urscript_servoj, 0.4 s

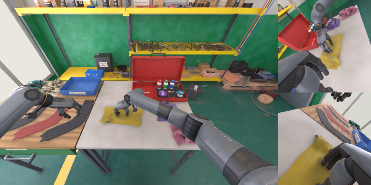R joints 57 13 -60 63 79 -53 -39, 589 122 839, 1 2 -100, 9 100 2, 45, tips 17 16 124, 26 77 125, 6 78 124, -13 40 67. L joints -2 66 7 112 92 -73 -39, 486 373 975, 0 1 -100, -56 83 1, 28, tips 17 -24 123, 26 -69 124, 6 -69 124, -13 -40 66. Torso joints 701. Base. Head 0 42. Camera 134 0 1462, 74 0 -67, 0 -100 0
servoj([0.9969, 0.2218, -1.0512, 1.0958, 1.3703, -0.9189, -0.6769]) # right
rq_move(136) # right
set_thumb([0.017, 0.016, 0.124]) # right
set_index([0.026, 0.077, 0.125]) # right
set_middle([0.006, 0.078, 0.124]) # right
set_ring([-0.013, 0.040, 0.067]) # right
servoj([-0.0425, 1.1597, 0.1164, 1.9631, 1.6039, -1.2777, -0.6813]) # left
rq_move(180) # left
set_thumb([0.017, -0.024, 0.123]) # left
set_index([0.026, -0.069, 0.124]) # left
set_middle([0.006, -0.069, 0.124]) # left
set_ring([-0.013, -0.040, 0.066]) # left
set_torso([0.701])
set_base([0.000, 0.000, 0.0000])
set_head([0.0012, 0.7341])

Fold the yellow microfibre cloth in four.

servoj([0.9994, 0.2102, -1.0540, 1.0743, 1.3707, -0.9172, -0.6848]) # right
rq_move(135) # right
set_thumb([0.016, 0.016, 0.123]) # right
set_index([0.027, 0.078, 0.125]) # right
set_middle([0.006, 0.077, 0.125]) # right
servoj([-0.0390, 1.1595, 0.1133, 1.9601, 1.6037, -1.2781, -0.6817]) # left
rq_move(181) # left
set_thumb([0.017, -0.025, 0.123]) # left
set_index([0.025, -0.070, 0.124]) # left
set_ring([-0.013, -0.041, 0.066]) # left
set_base([0.000, 0.000, 0.0005])
set_head([-0.0007, 0.7337])
